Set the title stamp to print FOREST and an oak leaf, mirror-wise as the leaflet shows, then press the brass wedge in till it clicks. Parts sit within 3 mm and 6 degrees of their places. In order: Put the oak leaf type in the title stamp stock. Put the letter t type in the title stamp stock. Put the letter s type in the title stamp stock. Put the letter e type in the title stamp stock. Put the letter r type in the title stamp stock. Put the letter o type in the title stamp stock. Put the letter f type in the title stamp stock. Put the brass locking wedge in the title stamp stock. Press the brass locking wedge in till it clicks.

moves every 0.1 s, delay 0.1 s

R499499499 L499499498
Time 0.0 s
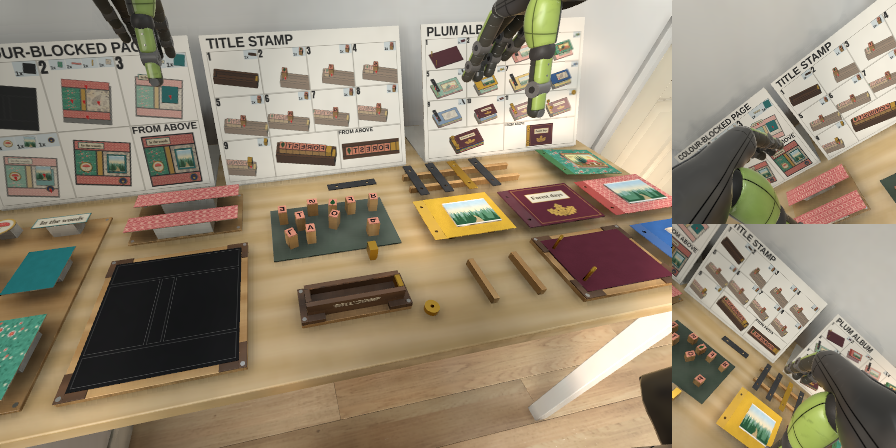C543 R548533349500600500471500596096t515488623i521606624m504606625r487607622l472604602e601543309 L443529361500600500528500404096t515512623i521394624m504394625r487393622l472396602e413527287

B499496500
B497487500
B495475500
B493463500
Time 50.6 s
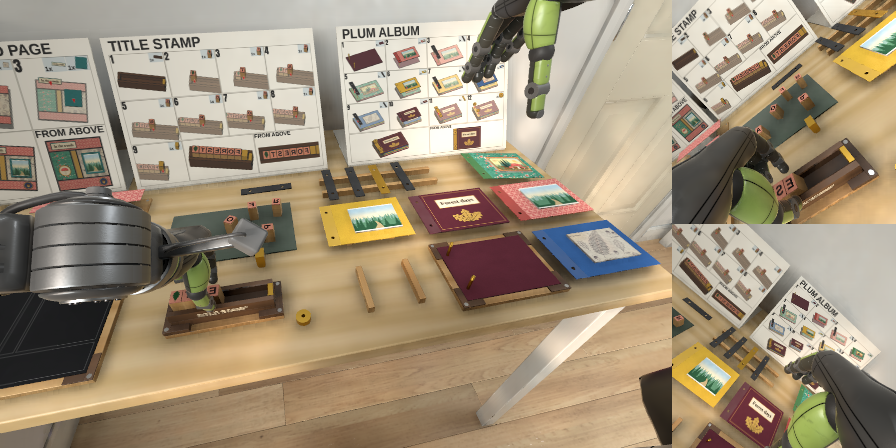C543 R548534349500600500471500596096t515488623i521606624m504606625r487607622l472604602e602543309 L455588315500600501519501402017t516475624i515430626m506457573r490460565l479462557e386533269

L501486505500501500500l500499501
L503488512e505492503
L506493521500501500500l501499501e510495509
L507497530500502500500e514500514
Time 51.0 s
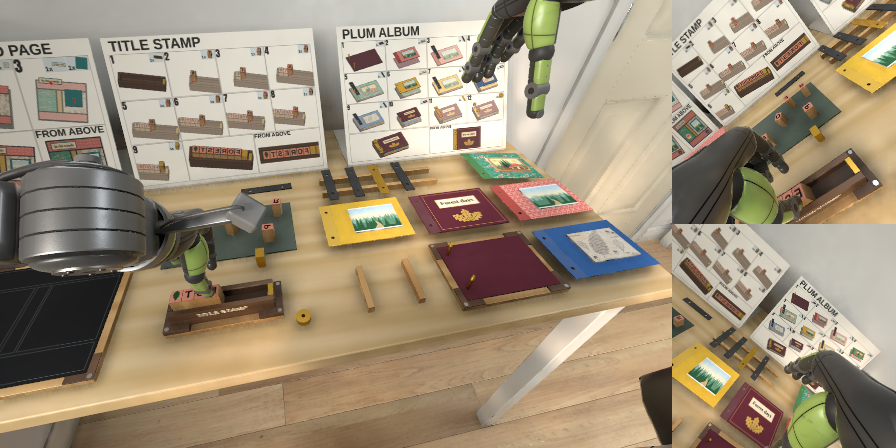C543 R548534349500600500471500596096t515488623i521606624m504606625r487607622l472604602e602543310 L456583318501600501518500402017t516475624i515430626m506456574r490460566l478461559e387530269

L510500540500502500500e517504519
L512501547501503500500e521505522
L513503550501503500500e524506523
L512503551501503500500
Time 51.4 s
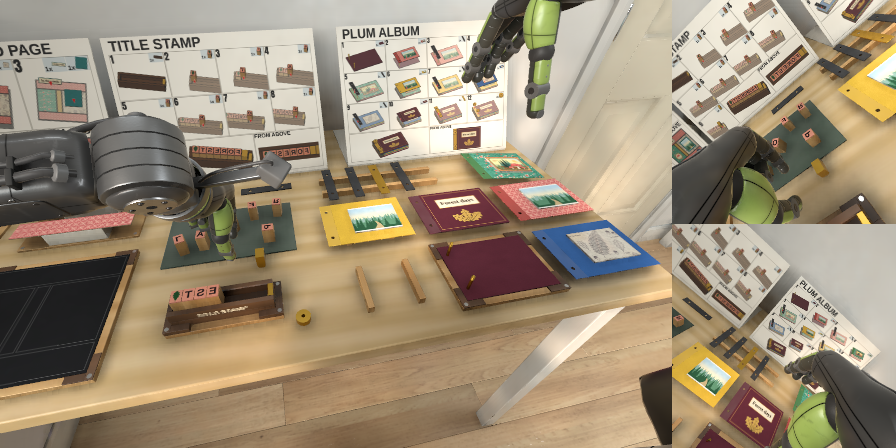C543 R548534349500600500471500596096t515488623i521606624m504606625r487607622l472604602e602543309 L461583335500600500515500401017t516475624i515430626m506456574r490460566l479461559e394531277

L512504551501503500500
L513504551501503500500
L511504544501502500500
L509504535501502500500
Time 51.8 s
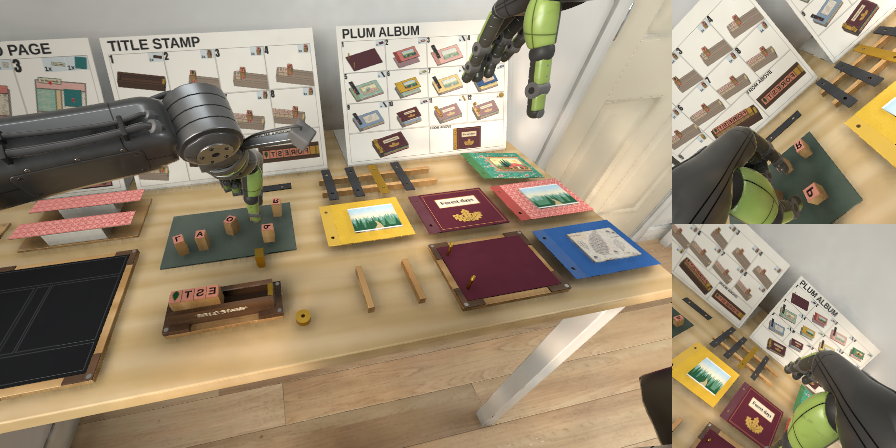C543 R548534349500600500471500596096t515488623i521606624m504606625r487607622l472604602e601543309 L466585357500600499510499401017t516475624i515430626m506456574r490460566l479461559e406535286

L506504525e519505510
L504505516501501500500
L501502508
hold
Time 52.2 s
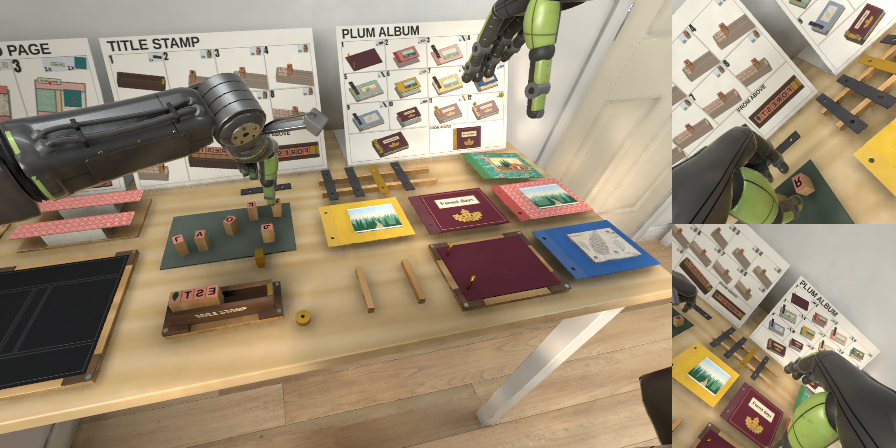C543 R548534348500600500471500596096t515488623i521606624m504606625r487607622l472604602e601543309 L470587369500600499508499400017t516475624i515430626m506456574r490460566l479461559e415538291

hold
hold
L500500499
L499503499501501500500
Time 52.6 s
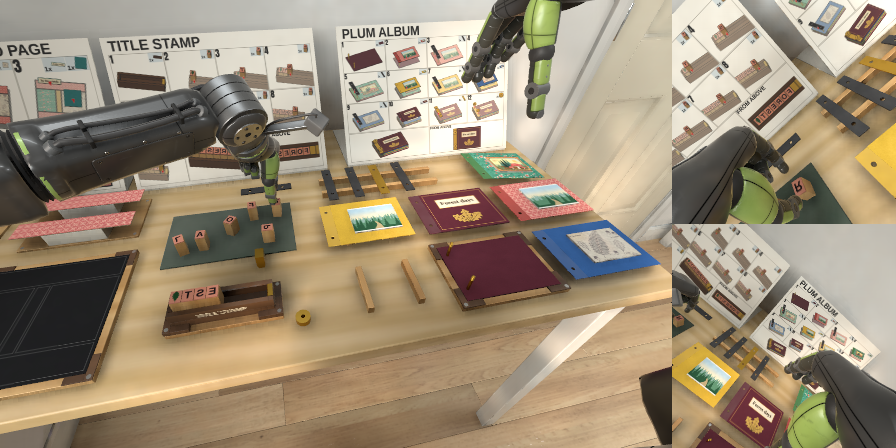C543 R548534348500600500471500596096t515488623i521606624m504606625r487607622l472604602e601543309 L470587370500600500508500400017t516475624i515430626m506456574r490460566l479461559e415538292

L499505499
L499505499
L499505499
L500505499
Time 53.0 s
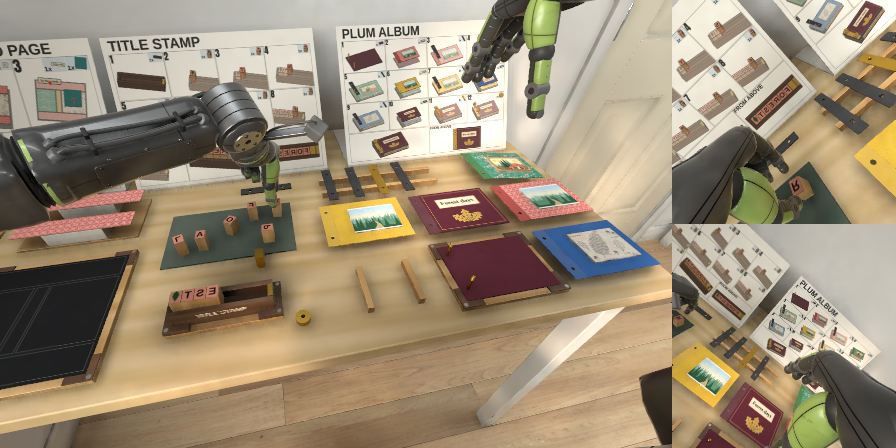C543 R548534348500600500471500596096t515488623i521606624m504606625r487607622l472604602e601543309 L470590370500600500507500400017t516475624i515430626m506456574r490460566l479461559e415539292

L499504499
L500504499
L499505499
L500505499
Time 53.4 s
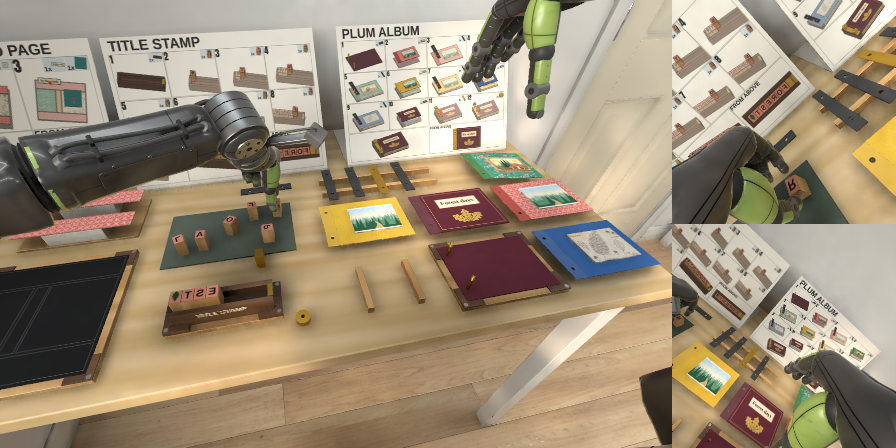C543 R548534348500600500471500596096t515488623i521606624m504606625r487607622l472604602e601543309 L470592370500600501507501400017t516475624i515430626m506456574r490460566l479461559e415541292

L499505498
L499504498
L499501499
hold
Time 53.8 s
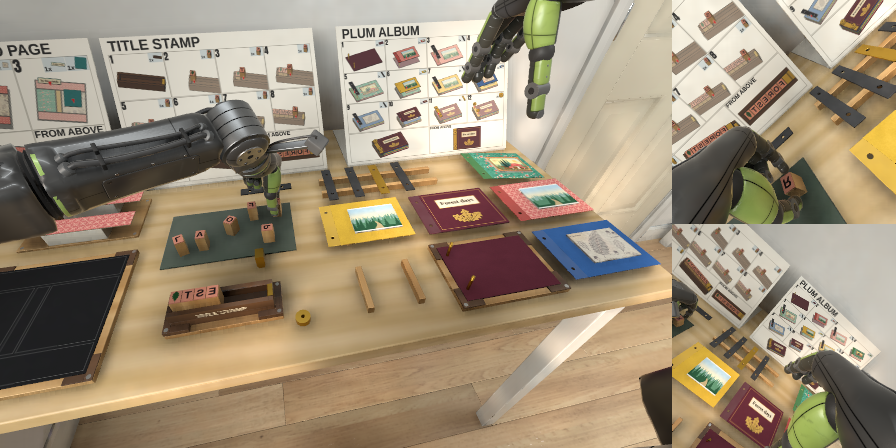C543 R548534348500600500471500596096t515488623i521606624m504606625r487607622l472604602e601543309 L469594370500600500507500400017t516475624i515430626m506456574r490460566l479461559e414542292

hold
Lt500498500i500504500
Lt500495500i500507500
hold
Lt499496500i500507500
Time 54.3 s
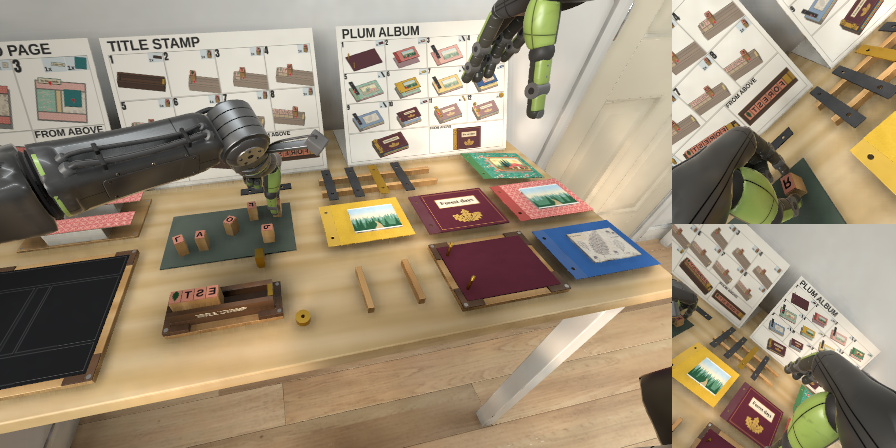C543 R548534348500600500471500596096t515488623i521606624m504606625r487607622l472604602e601543309 L469594370500600500507500400011t516472624i515435626m506456574r490460566l479461559e414542292

Lt499496500i500507500
Lt499500500i500503499
Lt501493498i501508497m500500499r500500499
Lt502485495i502514494m500500497r500500497l500500498
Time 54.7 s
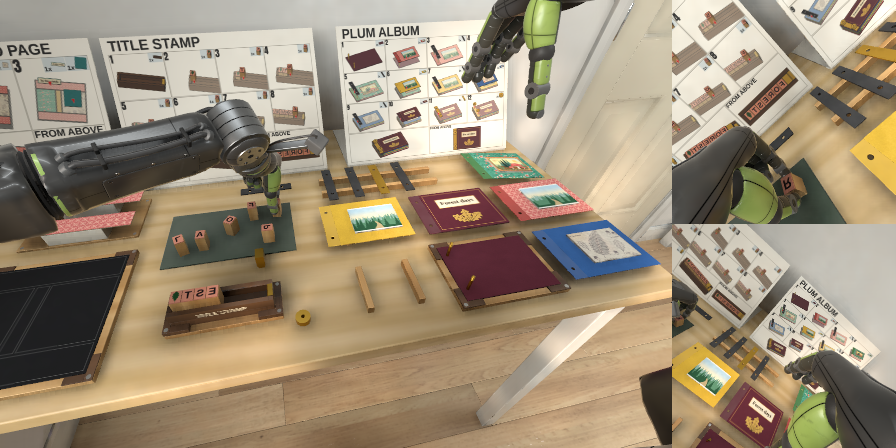C543 R548534348500600500471500596096t515488623i521606624m504606625r487607622l472604602e601543309 L470594370500600501507501400009t515471625i515439626m506456574r490460566l479461559e414542292

Lt503481494i503516494
L499497499t502482494m500500497r500500497l501500497
L499493499i503516494m500500497r500500497
L499487499m500500497l501499498
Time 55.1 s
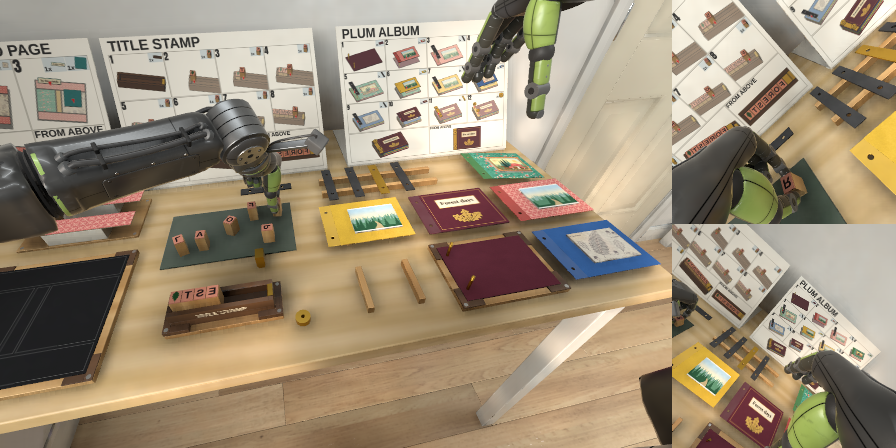C543 R548534348500600500471500596096t515488623i521606624m504606625r487607622l472604602e601543309 L469594370500600500507500400007t515469624i516440625m507456570r490460563l479461556e415542292

L500483499i502517494m500500497r500500497l500500498
L500482499500503499500
L500481499500508499500t502483495m500500497r500499497l500500498
L498482497500515500500e492494495
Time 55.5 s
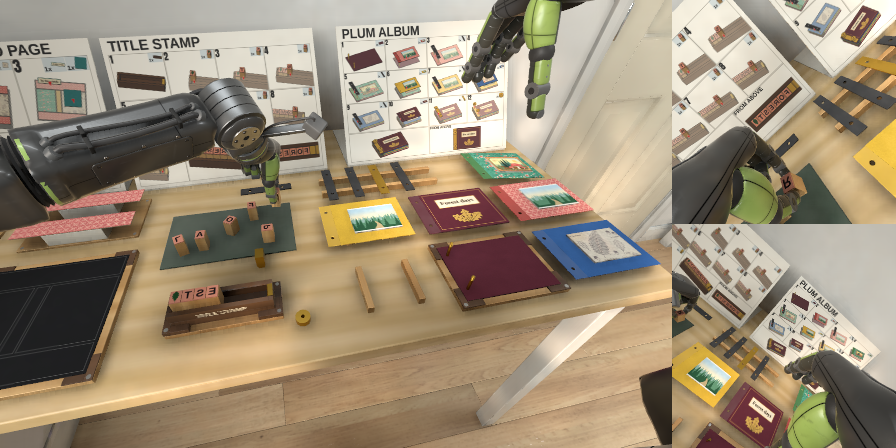C543 R548534348500600500471500596096t515488623i521606624m504606625r487607622l472604602e601543309 L470587370500600500504500400007t515469624i515440625m507456567r490460560l479461554e414539292

L498485494500521500500e487497493
L497490489500527500500m500500497r500499498l500499498e482504492
L497493485500533499500e480510492
L497495480500537499500
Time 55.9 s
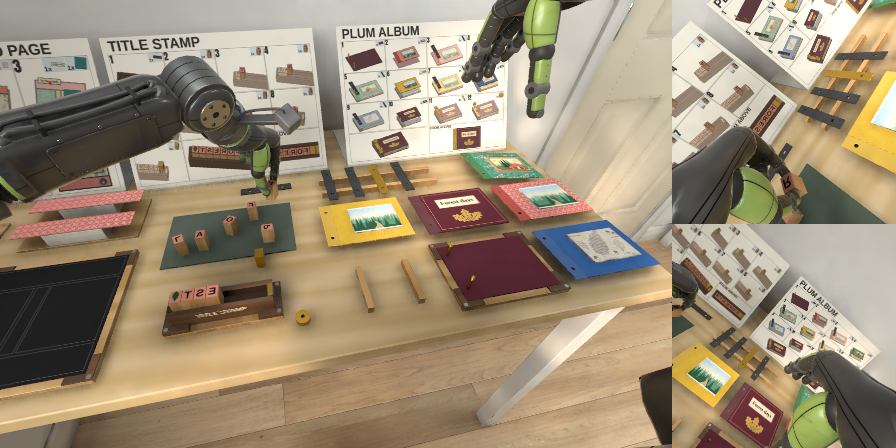C543 R548534348500600500471500596096t515488623i521606624m504606625r487607622l472604602e601543309 L469582368500600500476500403007t515469624i516440625m507456565r490459558l479460552e409539289

L497495477500538500500m500499499r500499499l500499499
L496496474500538500500
L496497474500538499500
L496497474499538499500
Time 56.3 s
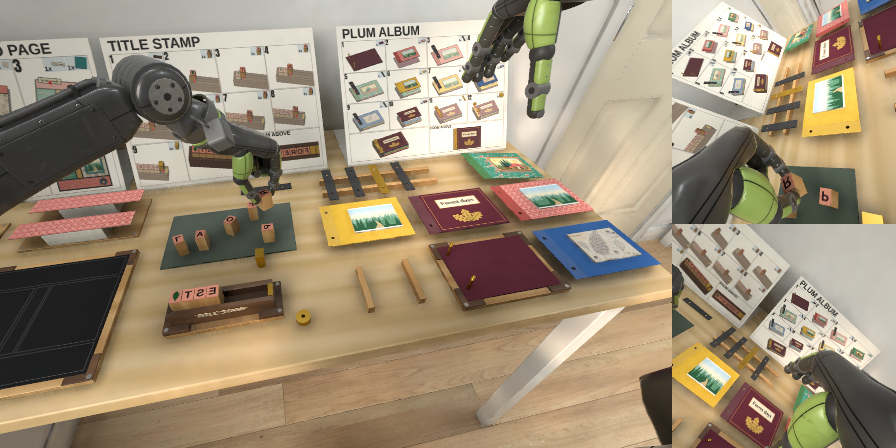C543 R548534348500600500471500596096t515488623i521606624m504606625r487607622l472604602e601543309 L468580357500600501424501435007t515469624i516440625m507455562r490458556l478458551e402545286

L497497474499538500500e503509503
L497497473500538500500e504504503
L497498473500538500500e508505506
L497498473499538500500e512506508
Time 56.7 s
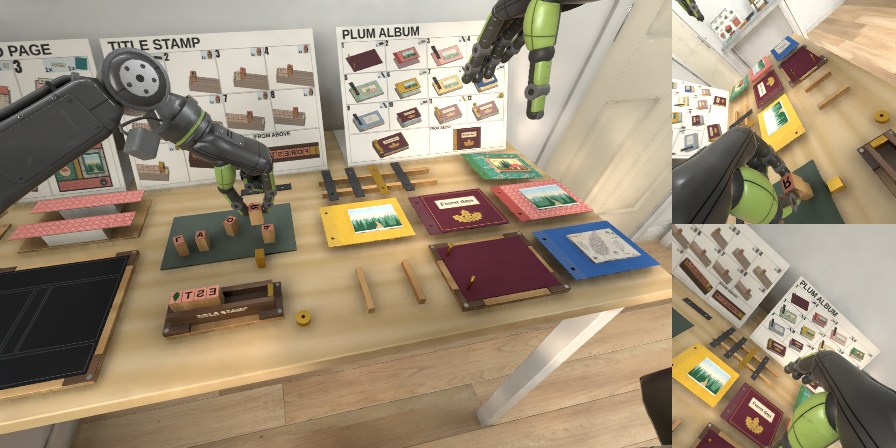C543 R548534349500600500471500596096t515488623i521606624m504606625r487607622l472604602e602543309 L466580347501600501401501485007t515469624i516440625m507455562r490458556l478458551e401549286

L497498473499538501500e513504507
L497499473499538501500e514500508
L497498473499538501500
L497497473500538501500
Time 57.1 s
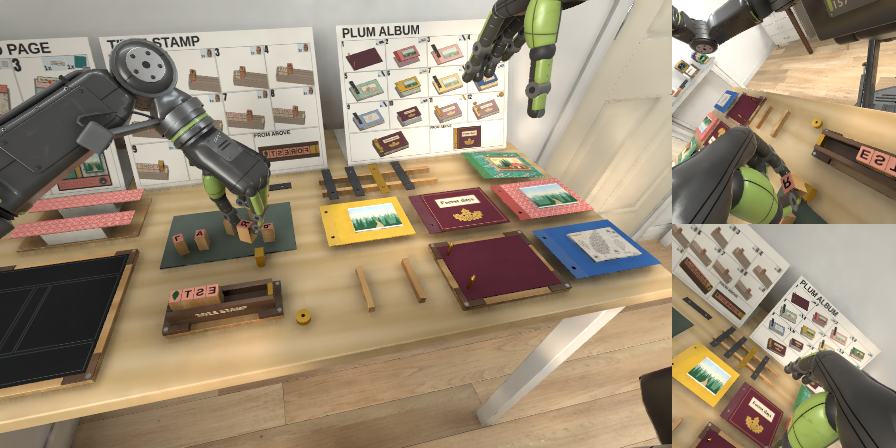C543 R548534348500600500471500596096t515488623i521606624m504606625r487607622l472604602e601543309 L465579336501600500408501540007t516469624i516440625m507455562r490458556l478458551e405551288

L497500472499537501500e513498507
L497500472499538501500e509487503
L496499473500538501500e507478501
L496499475500534501500e506479501
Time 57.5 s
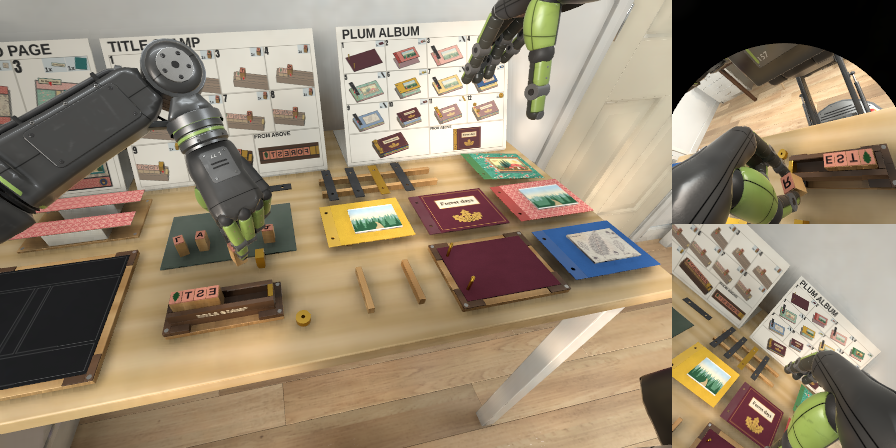C543 R548534348500600500471500596096t515488623i521606624m504606625r487607622l472604602e602543309 L464579325500600500443500582007t516469624i516440625m507455562r490458556l478458551e409548290

L497500479499528501500e506479500
L498503485499520500500e504482499
L498506490499513500500e503488499
L499506494500507500500e502494500
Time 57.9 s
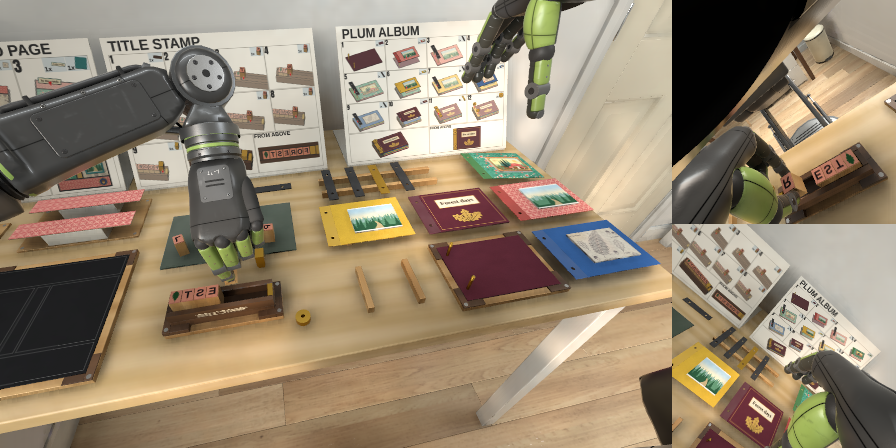C543 R548534349500600500471500596096t515488623i521606624m504606625r487607622l472604602e601543309 L463580318500600500477500597007t516469624i516440625m507455562r490458556l478458551e410540290

L499507497500503500500e501499500
L499506498e501502501
Le501502501
hold
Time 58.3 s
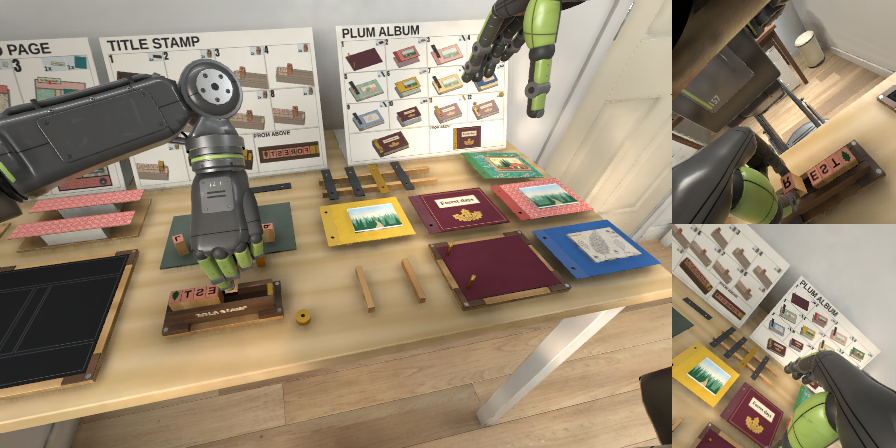C543 R548534349500600500471500596096t515488623i521606624m504606625r487607622l472604602e601543309 L463583317500600499481501598007t516469624i516440625m507455562r490458556l478458551e411538290

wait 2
L498500498
L497501497
L496502496499499500500
L496503497
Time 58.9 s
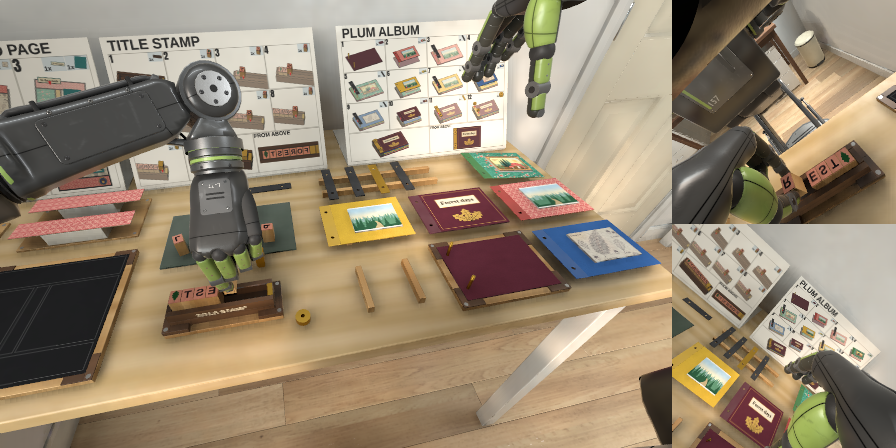C543 R548533349500600500471500596096t515488623i521606624m504606625r487607622l472604602e601543309 L463583316500600500481500598007t516469624i516440625m507455562r490458556l478458551e410539289

L496504498
L498504499
L499505499
L499505499
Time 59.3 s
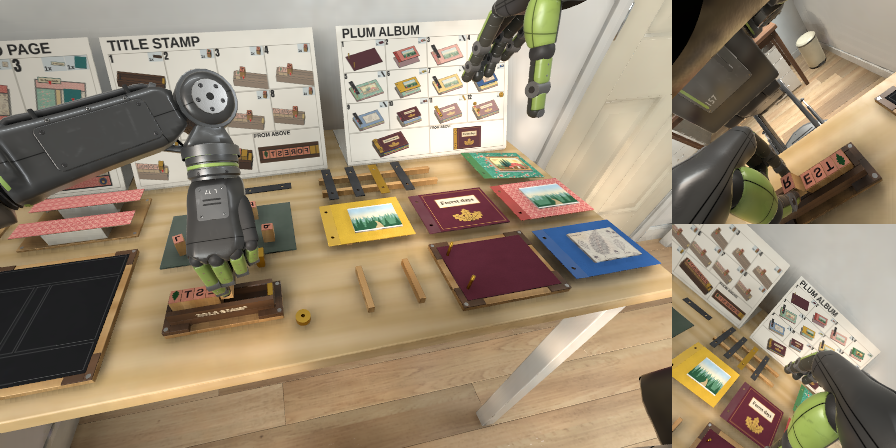C543 R548533349500600500471500596096t515488623i521606624m504606625r487607622l472604602e601543309 L461585316500600499480501598007t516469624i516440625m507455562r490458556l478458551e409540289

L499505498
L499505498
L499505499
L499504499
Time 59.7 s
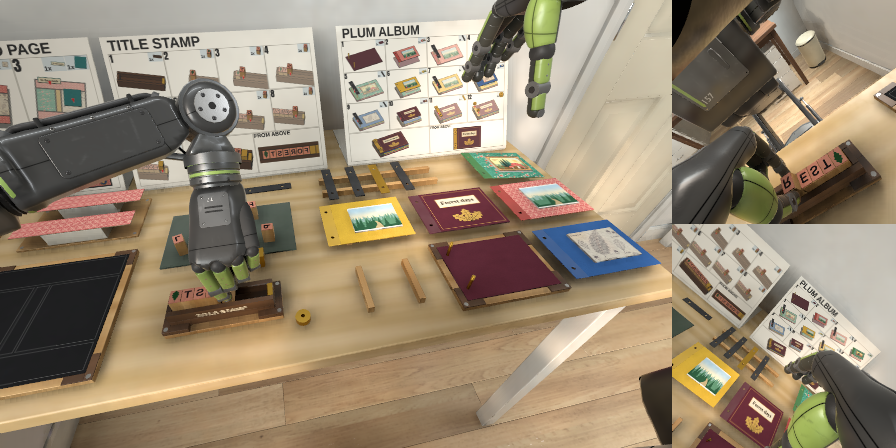C543 R548533349500600500471500596096t515488623i521606624m504606625r487607622l472604602e601543309 L461587315500600498480501598007t516469624i516440625m507455562r490458556l478458551e408542289

L498503499
L498502498
L498501498
L498500498
